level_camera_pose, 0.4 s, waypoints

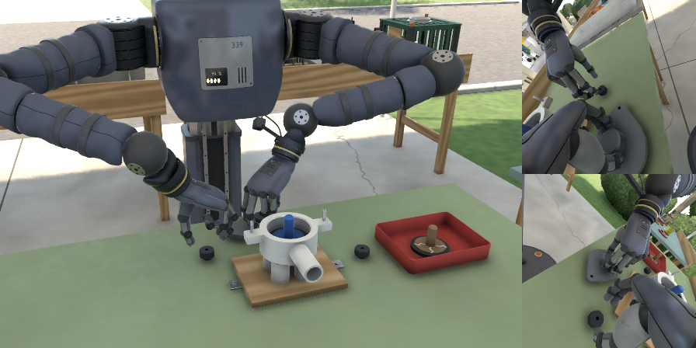R -105 504 811, 0 100 0, 88 0 47, 47, tips 15 16 124, 23 78 125, 6 77 125, -10 40 66, -21 39 59. L 1 524 910, 0 100 1, 67 -1 74, 32, tips 15 -21 124, 24 -68 125, 6 -68 125, -10 -40 64, -21 -39 57. Base. Camera 558, 0 42 91, 100 0 0
R474626453500600500588500547047t500500500i500500500m500500500r500500500l500500500 L500631478500600501567499574032t500500500i500500500m500500500r500500500l500500500 B500500500

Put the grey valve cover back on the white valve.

Rl500500499 L502615473500600500567499574017t502476494i498513497m500512496r500500496l501500497
